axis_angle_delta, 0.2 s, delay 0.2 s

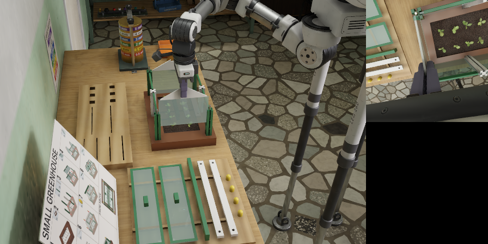R 696 37 219, 0 0 -100, -1 -100 0, 3. Base. Camera 906 1211 1013, -14 -78 -61, -99 17 1

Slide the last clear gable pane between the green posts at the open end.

position: 0.0 0.0 -5.4; rotation: 0.28 -0.79 -0.55 0.1; gripper: 0.0
